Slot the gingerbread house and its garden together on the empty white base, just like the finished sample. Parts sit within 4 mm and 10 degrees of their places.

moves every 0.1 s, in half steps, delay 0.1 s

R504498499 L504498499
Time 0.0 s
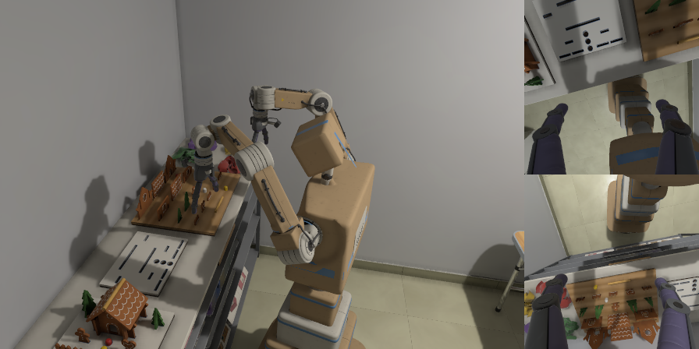C531 R497691620500600500461500408126t500426646i500574647e552636612 L452700537500600500539500592126t500575646i500426647e495640501

R504494499e496498499 L504494499e502494499
R504482499e498484499 L504482499e509478494
R504466499e500470500 L503466497e512460491
R503454497e500460494 L503452497e515452494
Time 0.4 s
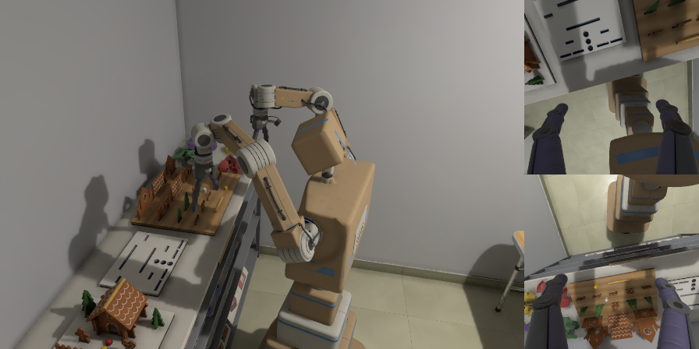C531 R497689620500600500461500408126t500426646i500574647e553634612 L452697537500600500539500592126t500575646i500426647e497638500

R501444498e504456491 L502442499e516452500
R502446499e505456497 L502446499e506458507
R502450501e500458500 L502452499e499460504
R502456501e496460501 L502456499e497460503
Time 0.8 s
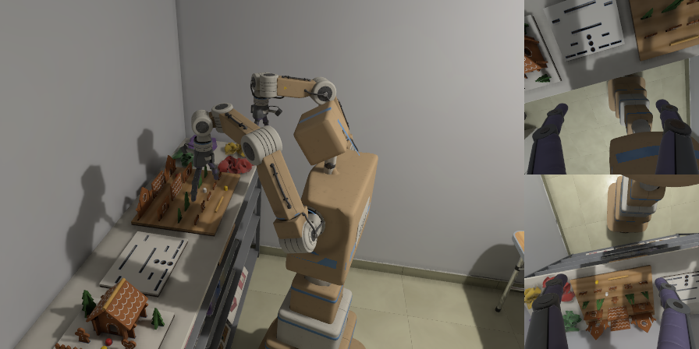C531 R497678620499600500461500408126t500426646i500574647e554624610 L452686537500600500539500592126t500575646i500426647e500627500

R500454500e498460501 L502454499e497462505
R502452499e498458501 L502454499e498462507
R502460499e492462500 L502462499e496460499
R502472499e487470506 L502474499e492466494
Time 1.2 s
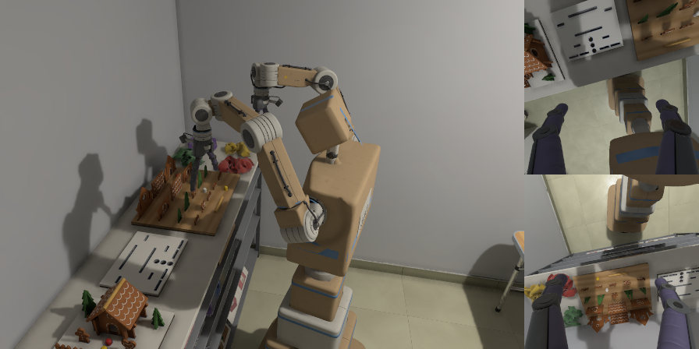C531 R497668620499600500461500408126t500426646i500574647e555614611 L452676537500600500539500592126t500575646i500426647e500617500

hold
hold
hold
hold
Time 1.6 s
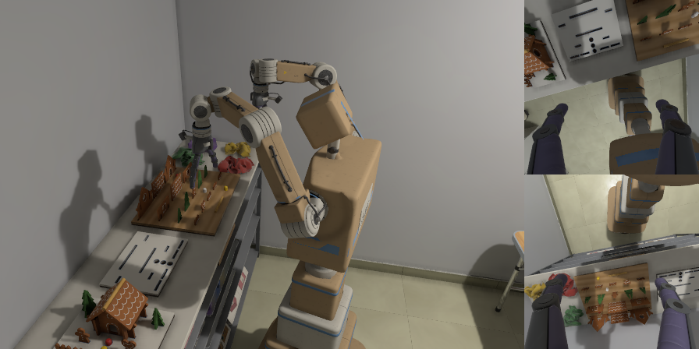C531 R497666620500600500461500408126t500426646i500574647e553610612 L452674537501600500539500592126t500575646i500426647e499613499

hold
R503496497t500506500i500493500
R503496497t500512500i500488500e504498501
R503496497i500489500e505498505
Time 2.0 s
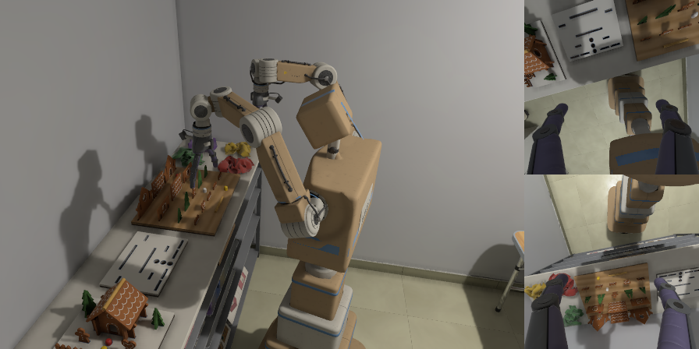C531 R497666620500600500461500408125t500429646i500570647e554610611 L452674537500600500539500592126t500575646i500426647e499613499

Rt500510499i500490499e501500502
Rt500507500i500489500
Rt500506500i500489500
Rt500505500i500488500
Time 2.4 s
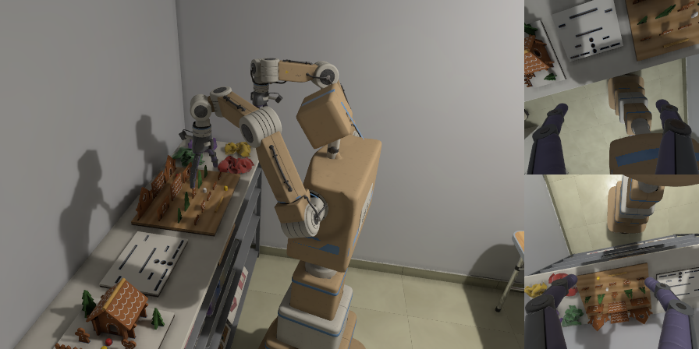C531 R497666620500600500461500408098t500442646i500556647e555609612 L452674537500600500539500592126t500575646i500426647e499612499

Rt500506500i500489500
Rt500507500i500489500
Rt500508500i500488500 B500500502
Rt500508500i500488500 B501501508
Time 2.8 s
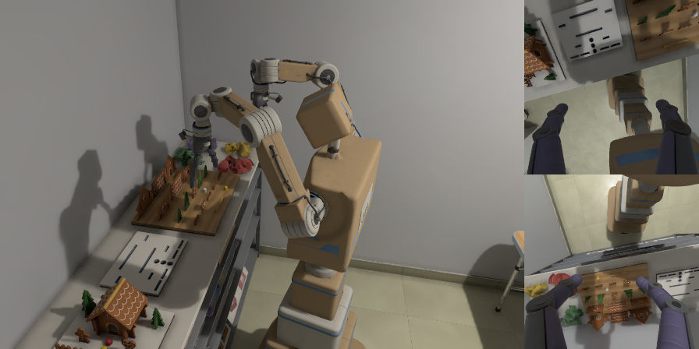C531 R497666620500600500461500408077t500449646i500543647e555609612 L452674537500600500539500592126t500575646i500426647e499612499

Rt500508500i500488500 B501503515
Rt500508500i500488500 B502504521
Rt500508500i500488500 B502505528
Rt500511500i500487500 B503506535
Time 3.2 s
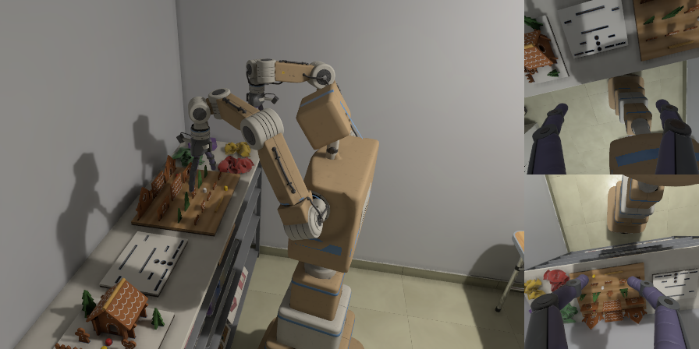C531 R493666617500600500465500407057t500458646i500531647e551609611 L452674532500600500536500593126t500575646i500426647e500613496

Rt500512500i500494500 B504507542
Rt500512500i500494500 B504508547
Rt500512500 B504509553
Rt500502499i500496499 B504510558
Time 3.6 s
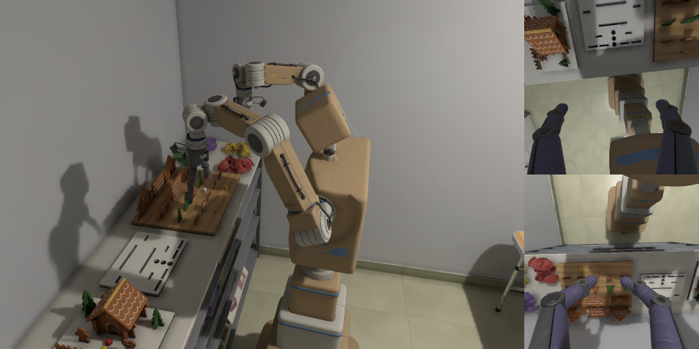C531 R480666603500600500478500402031t500472646i500520647e540609606 L451674514500600500522500598126t500575646i500426647e503613486

Rt500509497i500484494 B505511564
Rt500505500i500499500 B505511568
Rt500509498i500490496 B505512571
Rt500498502i500507503 B506513574
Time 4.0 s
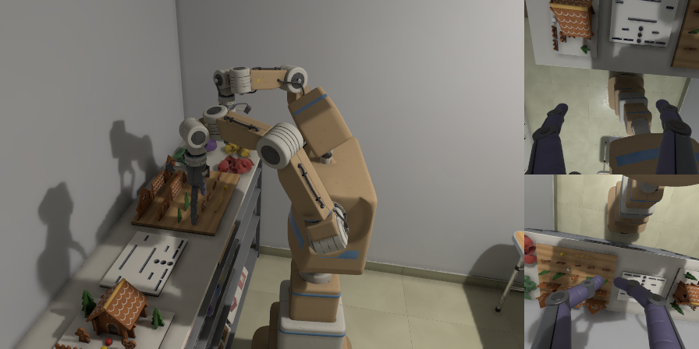C531 R465666582500600500498500400014t500481645i500512645e525609597 L455674488500600500502500600126t500575646i500426647e512612472

Rt500500501i500506502 B506513577
B506514581
B506514583
B506514582
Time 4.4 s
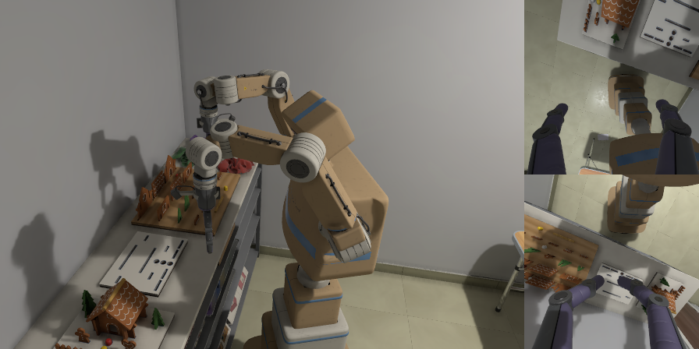C531 R454666553500600500522500402019t500481646i500517647e508609582 L466674460500600500478500598126t500575646i500426647e525612457

B506515585
B506514582
B506514581
B506514582
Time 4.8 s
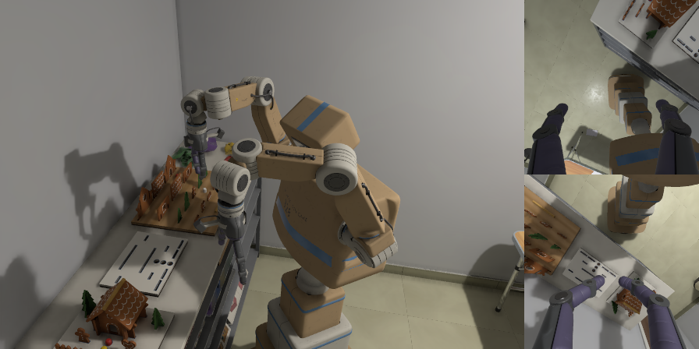C531 R450665520500600500546500411019t500482646i500518647e495609563 L486674433500600500454500589126t500575646i500426647e543612446

B506513579
B506513578
B505513573
B505512570
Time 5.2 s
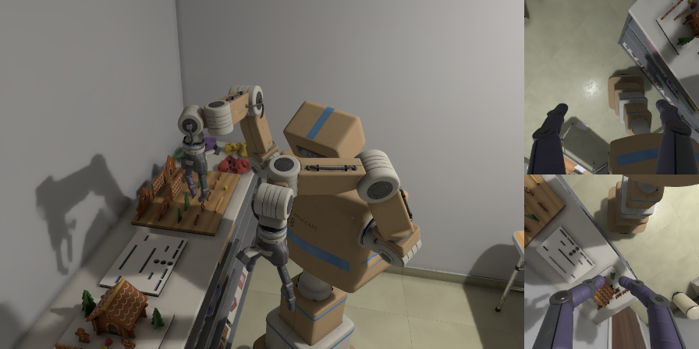C531 R454666489500600500566500425019t500482646i500518647e487609541 L509674413500600500434500575126t500575646i500426647e562612439

B505511565
B505511562
B505510556
B504509552
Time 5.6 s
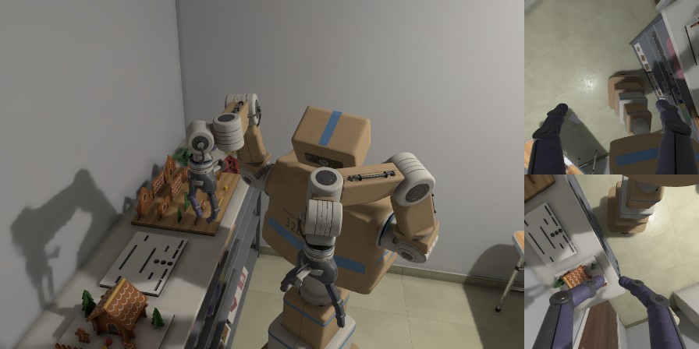C531 R463665465500600500580500440019t500482646i500518647e485609522 L532674401500600500420500561126t500575646i500426647e579612438

B503507545
R502498506 B503507540
B503506533
B502504527
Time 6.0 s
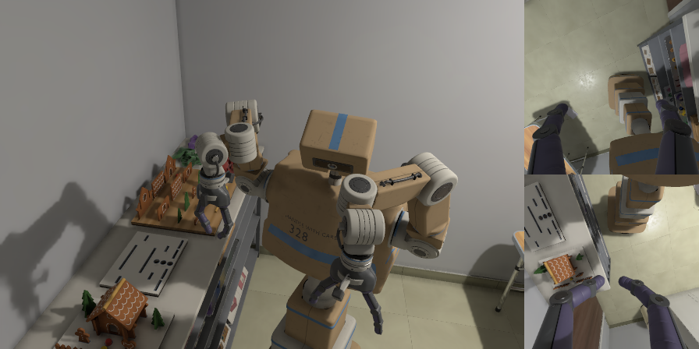C531 R471665450500600500587500451019t500482646i500518647e486609508 L548674396500600500413500549126t500575646i500426647e591612438

L501498502 B501503520
B501502512
B501501506
hold
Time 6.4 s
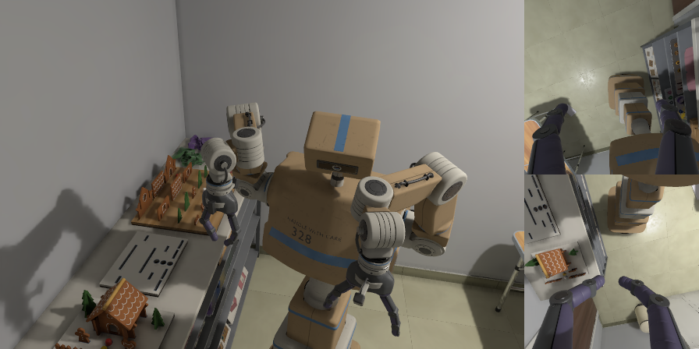C531 R475665445500600500589500455019t500482646i500518647e487609502 L555674395500600500411500545126t500575646i500426647e596612439

hold
hold
hold
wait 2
R502504501501498496500
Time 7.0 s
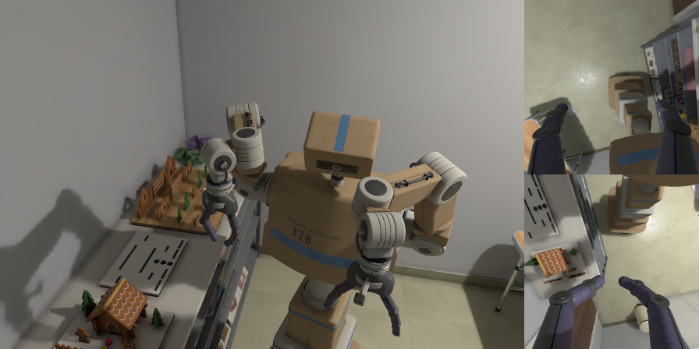C531 R475665444500600500590500455019t500482646i500518647e487609502 L555674395500600500410500545126t500575646i500426647e596612439

R504512499502494491500
R505518497503492487500
R509524496504490482500
R511530495504488476500
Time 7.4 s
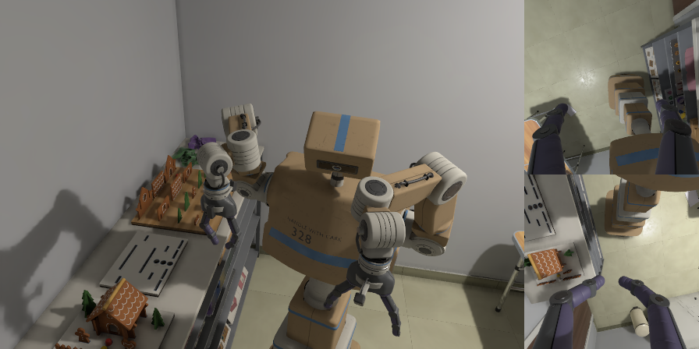C531 R476668444506600502591495459019t500482646i500518647e483610500 L555674395500600500410500545126t500575646i500426647e596612439

R511534495504486470500
R513536494505484465500
R514540496504484460500
R514540496501484456500
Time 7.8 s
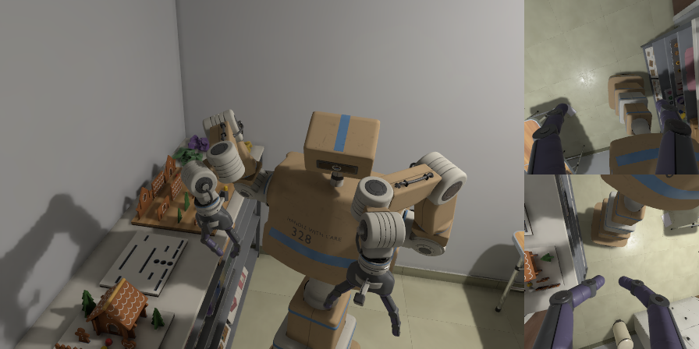C531 R479676442527596508592477468019t500482646i500518647e472615496 L555674395500600500410500545126t500575646i500426647e596612439

R512540497500486452500
R508536498497488449500
R502534501494492446500
R493534504491496444500
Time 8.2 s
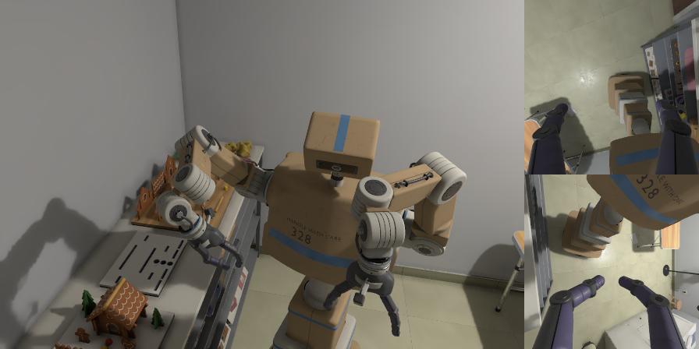C531 R482685441558581513581446478020t500482646i500518647e453627493 L555674395500600500410500545126t500575646i500426647e596612440

R483534505487500443500e410598520
R470532506485506444500e414604535
R456534512483514444500e424612547
R441536518482522449500
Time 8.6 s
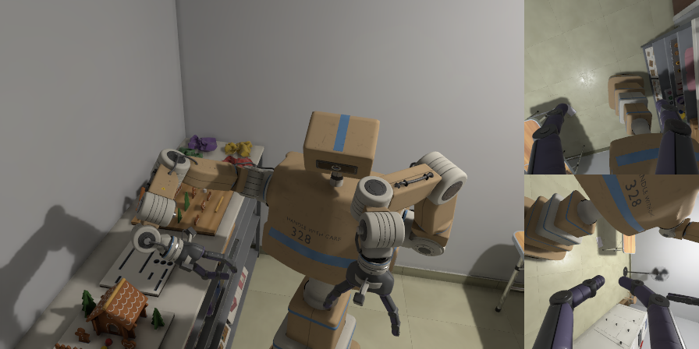C531 R479692441586551508551416484020t500482646i500518647e433648497 L555674395500600500410500545126t500575646i500426647e597612439

R424538526479530454500
R411542538480536462500
R400546553480542470500
R394546569482544480500
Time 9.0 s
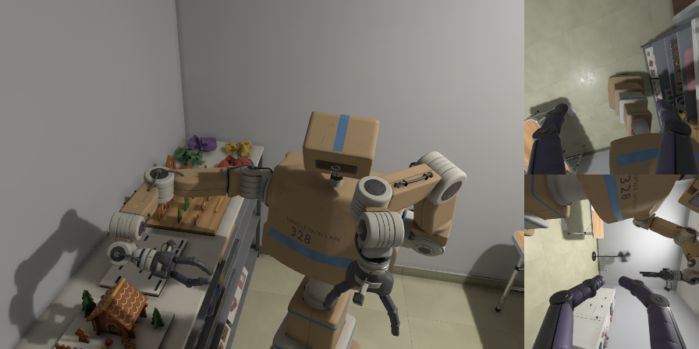C531 R462700446597518484516402491020t500482646i500518647e421671515 L555674395500600500410500545126t500575646i500426647e597612439

R386544586485548490500
R387538603488550501500e512524631
R391528618493548512500e524496630
R398512629497544521500e531468618
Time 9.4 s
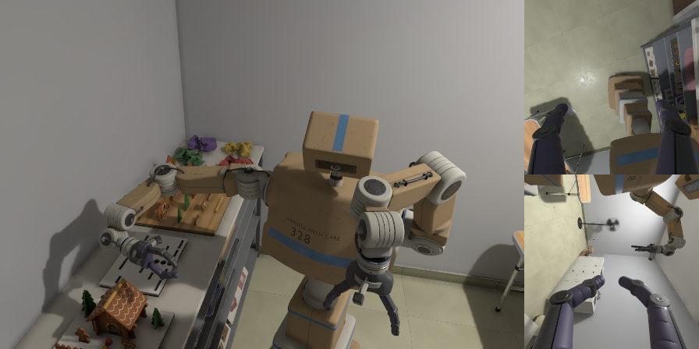C531 R436710463586506449506400499020t500482646i500518647e420682543 L555674395500600500410500545126t500575646i500426647e597612439

R407494632502540531500
R420474629509534541500
R428460625516526552500
R426460634523522564500
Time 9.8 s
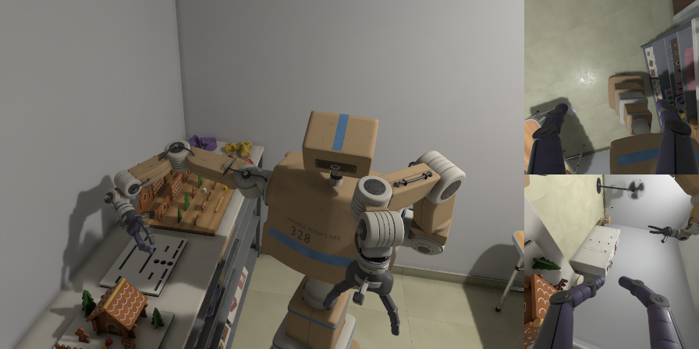C531 R413710491562524426528404493020t500482646i500518647e429670567 L555674395500600500410500545126t500575646i500426647e597612439

R423476645530518573500e547394514
R429494655532512572500e540418502
R444506662535506563500e532442502
R463512665537502552500e527458501
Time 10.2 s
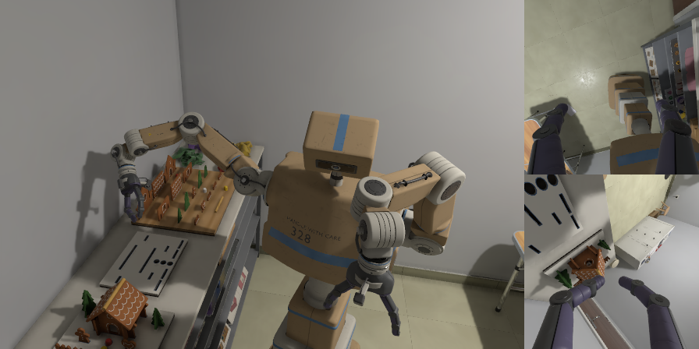C531 R395706522529562427569434471020t500482646i500518647e440647574 L555674395500600500410500545126t500575646i500426647e596613439

R484512659538500542500e522474505
R498510658538496535500e520480505
R513508652539492529500e518484506
R525504642539490523500e514490505
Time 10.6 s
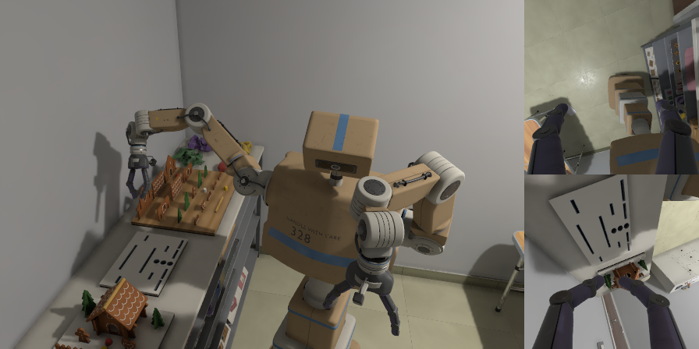C531 R388709558502585447586471458020t500482646i500518647e446640575 L555674395500600500410500545126t500575646i500426647e596613439

R533502634537488515500e509494504
R540504618536486509500e505496503
R543502607533484506500e503500505
R545502592529484501500e501502504
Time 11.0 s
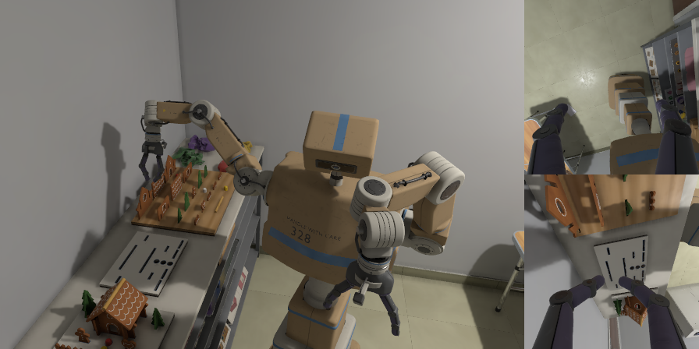C531 R393709587493595471592495462020t500482646i500518647e450638577 L555674395500600500410500545126t500575646i500426647e596613439

R547502583526484497500e499504502
R543500569522484496500e499506502
R540500558519486495500e497506503
R538500550517488493500e497506503
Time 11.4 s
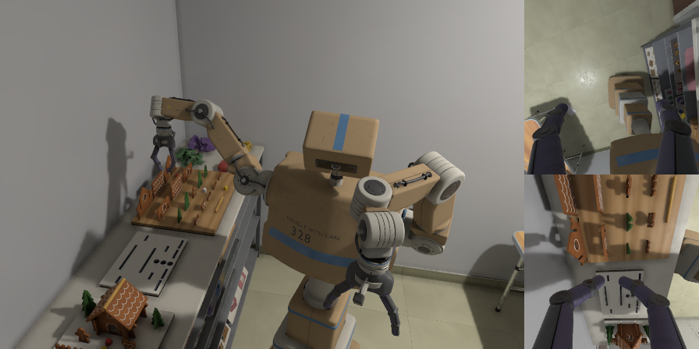C531 R401709606495599489596502474020t500482646i500518647e452638578 L555674395500600500410500545126t500575646i500426647e596613439

R533498539513490494500e497506503
R526498528509492496500
R522498519507494496500
R516496512
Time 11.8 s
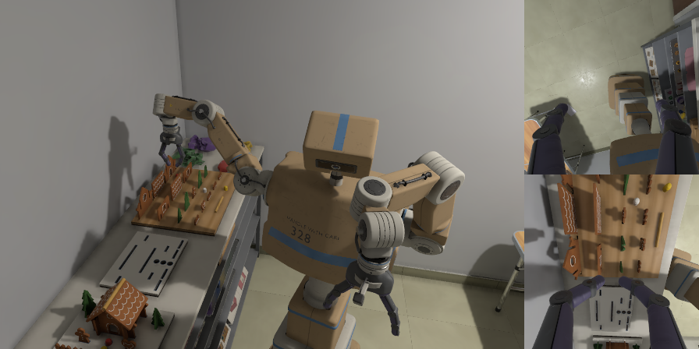C531 R408709615498600498598501482020t500482646i500518647e452638579 L555674395500600500410500545126t500575646i500426647e596613439

hold
R504498501499500498500
hold
hold
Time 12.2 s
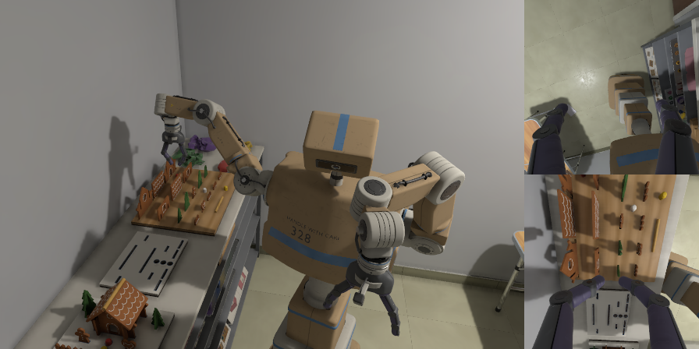C531 R409709616500600500599500483020t500482646i500518647e453638579 L555674395500600500410500545126t500575646i500426647e596613439

hold
hold
hold
R506496500
hold
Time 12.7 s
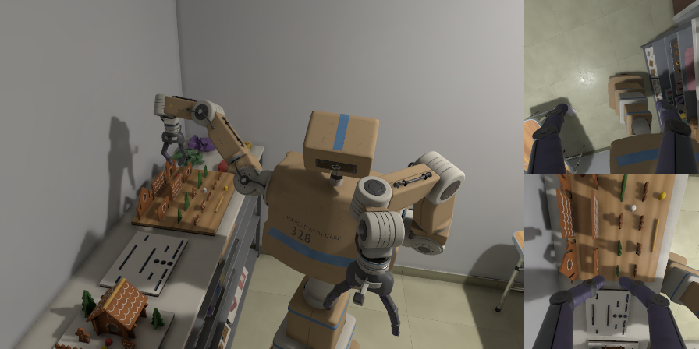C531 R409709616500600500599500483020t500482646i500518647e452638579 L555674395500600500410500545126t500575646i500426647e596613439

hold
R504496499
hold
R504500499
R511512493
R516526483
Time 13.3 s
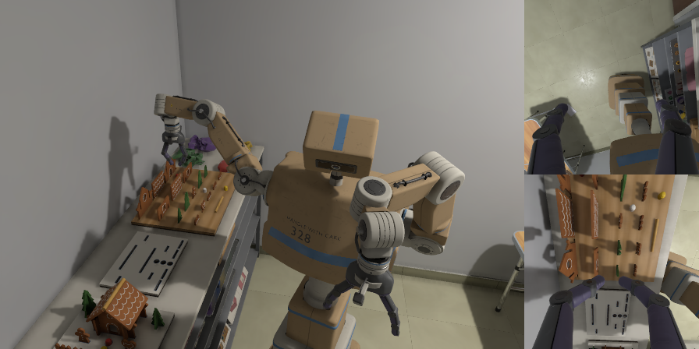C531 R410709616500600500599500483020t500482646i500518647e453638579 L555674395500600500410500545126t500575646i500426647e596613439

R517540471e545498527
R517554456e545502529
R518566443
R519572439501500502500
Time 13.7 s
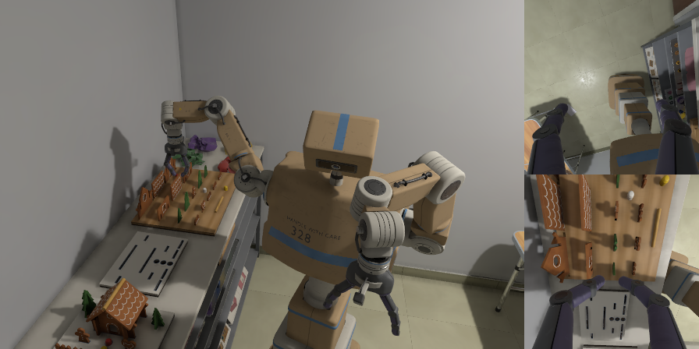C531 R413720608500600500599500483020t500482646i500518647e462638586 L555674395500600500410500545126t500575646i500426647e596613439

R529576447
R539576459
R540562473
R542550485
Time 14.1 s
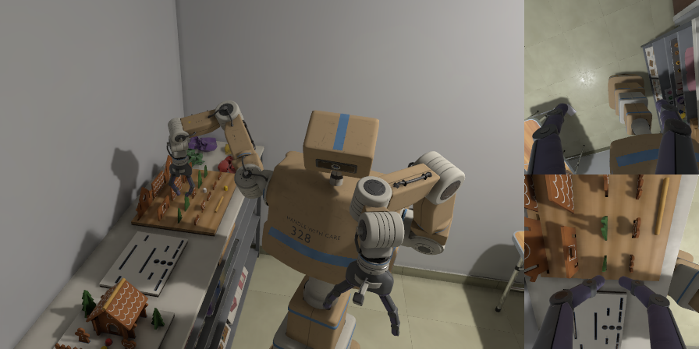C531 R419737598500600500599500483020t500482646i500518647e470645594 L555674395500600500410500545126t500575646i500426647e596613439

R539544492500498500500e510494499
R541548491e495466483
R545554490e495480489
R539550492e496502499
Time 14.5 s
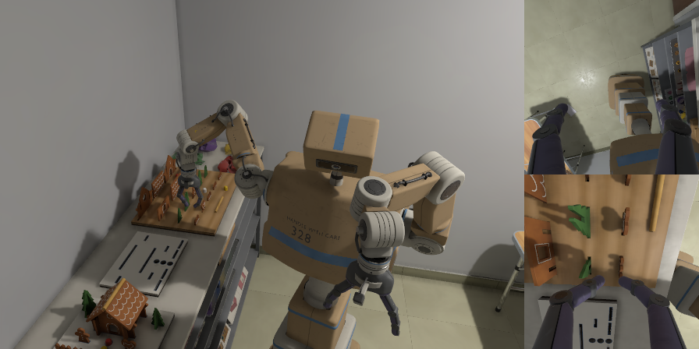C531 R428749595500600501599500484020t500482646i500518647e472645594 L555674395500600500410500545126t500575646i500426647e596613439

R525540493e489506499
R512522497e489502497
hold
hold
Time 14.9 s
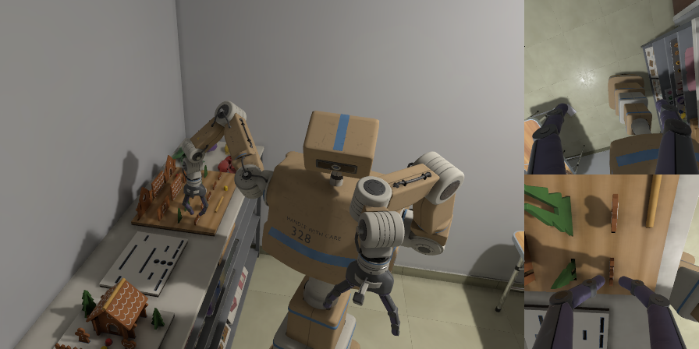C531 R432757594500600500599500484020t500482646i500518647e470645593 L555674395500600500411500545126t500575646i500426647e596613439

hold
hold
hold
R501498504
hold
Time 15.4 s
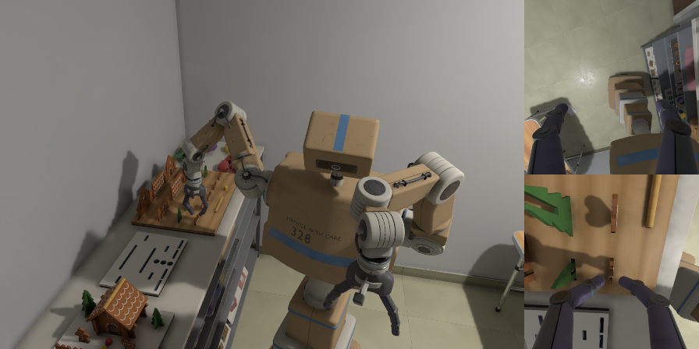C531 R432756594500600500599500484020t500482646i500518647e470645593 L555674395500600500410500545126t500575646i500426647e596613439

hold
R502500499
R504514499500502500500e485504498
R504528501e474510496
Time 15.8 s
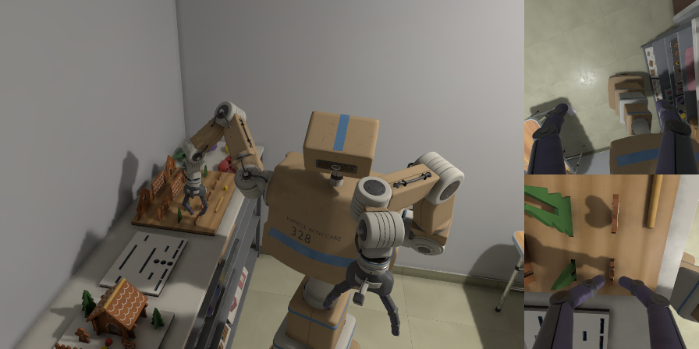C531 R432757594500600500599500484020t500482646i500518647e470645594 L555674395500600500410500545126t500575646i500426647e596613439

R502532501e477518500
R502528501
R502516501
hold
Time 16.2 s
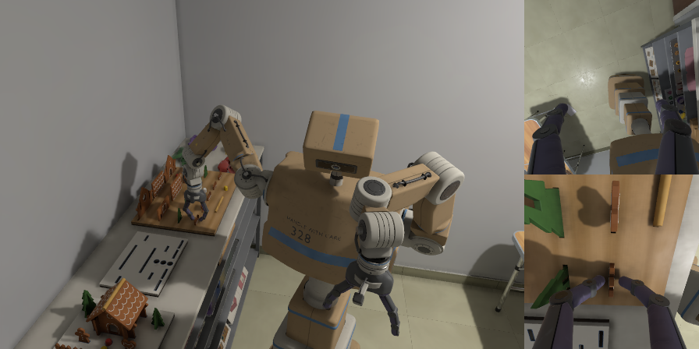C531 R432764594500600500599500483020t500482646i500518647e466649593 L555674395500600500410500545126t500575646i500426647e596613439

hold
hold
Rt500505500i500495500
hold
Rt500505500i500494500
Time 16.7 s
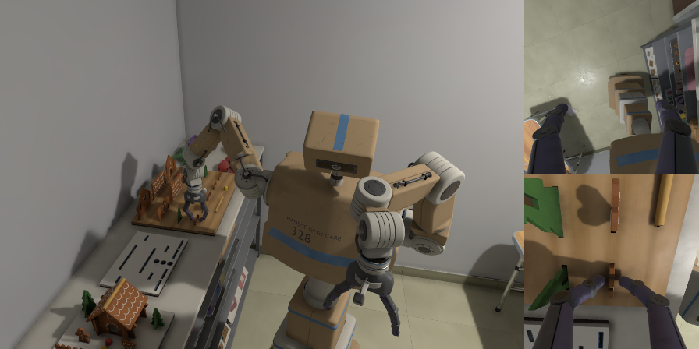C531 R432764594500600500599500483018t500482646i500518647e466649594 L555674395500600500410500545126t500575646i500426647e596613439

Rt500505500i500494500
Rt500505500i500494500
Rt500505500i500494500
Rt500501500i500498499
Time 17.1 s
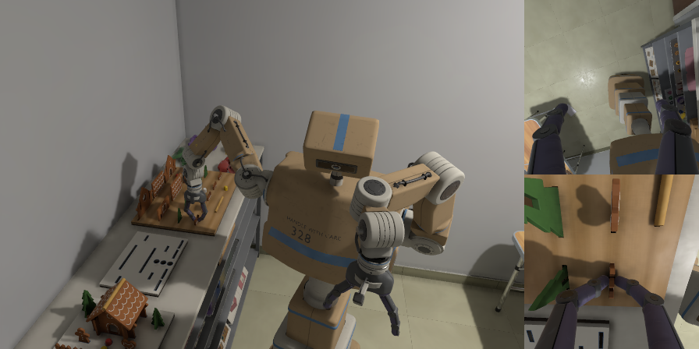C531 R432764594500600500599500483006t500488646i500512647e466649594 L555674395500600500410500545126t500575646i500426647e596613439

Rt500504498i500492496
Rt500508496i500486493
Rt500511494i500483492
R502494501i500484493
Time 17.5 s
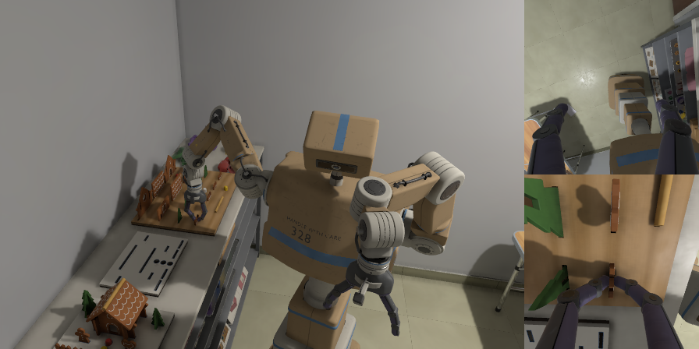C531 R432764594500600500599500483002t500490646i500509646e466649594 L555674395500600500410500545126t500575646i500426647e596613439

R502478501
R503462495498500501500t500510496e502468485
R500456475e494458477
R493458452498500501500e489464476
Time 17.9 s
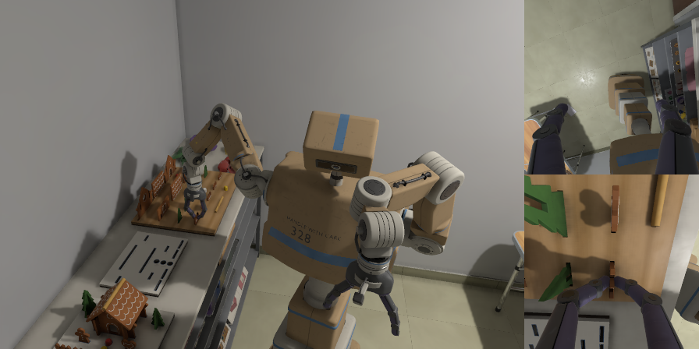C531 R432760594500600500599500483001t500491645i500509646e466645592 L555674395500600500410500545126t500575646i500426647e596613439

R486470425e482478480
R481480406496500499500
R481488395
R481494391496502499500
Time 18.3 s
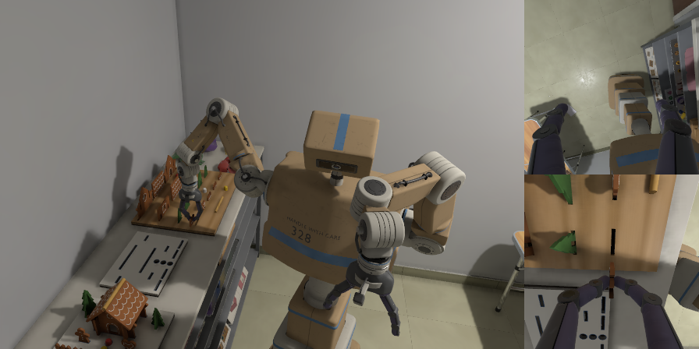C531 R429754578500600499599500483001t500491646i500509646e463639587 L555674395500600500410500545126t500575646i500426647e596613439

R481498391
R482500393496500499500
R482500393
R480500392496500501500
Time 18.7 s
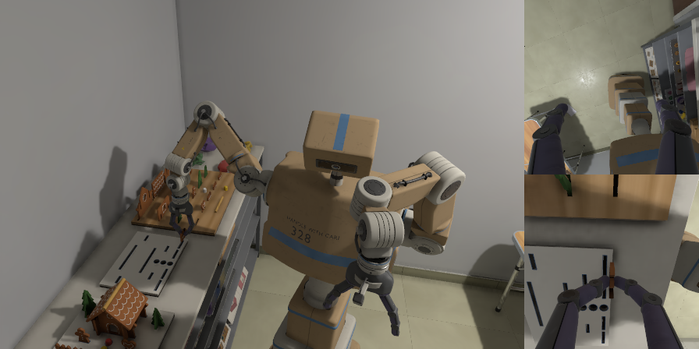C531 R424754554501600497598499482001t500491646i500509646e451642581 L555674395500600500410500545126t500575646i500426647e596613439

R479500390494500502500
R482500393e441554464
R482500393496500499500
R481502395
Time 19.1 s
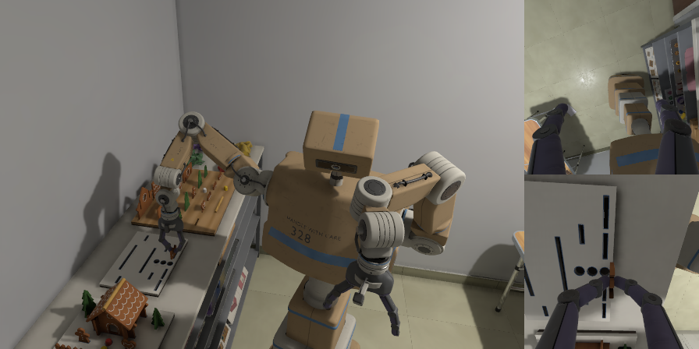C531 R420754529501600494598498483001t500491646i500509646e438651573 L555674395500600500410500545126t500575646i500426647e596613439

R482506401496502501500
R485510411
R491512436498500501500
R496514462
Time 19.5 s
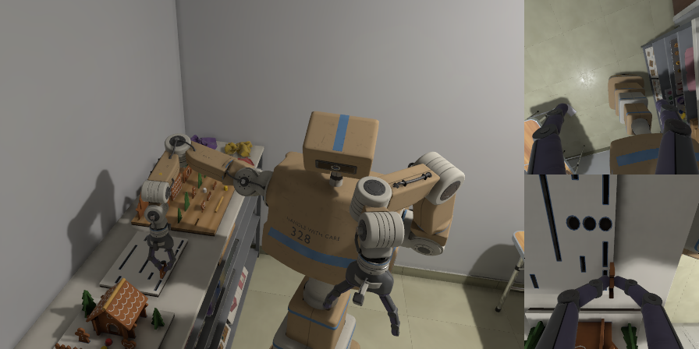C531 R415756508501600492598497482001t500491646i500509646e426668562 L555674395500600500410500545126t500575646i500426647e596613439

R499508482
R501500496499500502500
hold
hold
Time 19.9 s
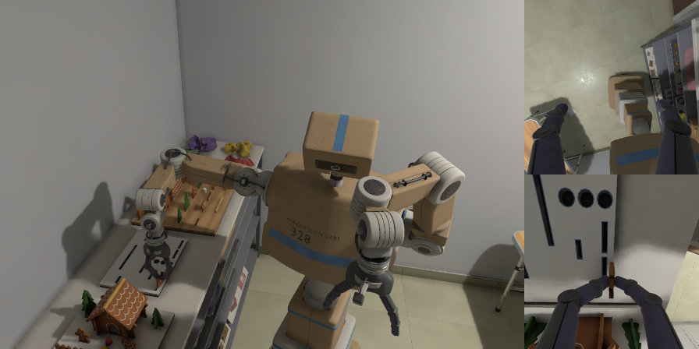C531 R415759502501600491598497482001t500491646i500509646e424676558 L555674395500600500410500545126t500575646i500426647e596613439

R494500502
R486504504
R488506503
R493506504
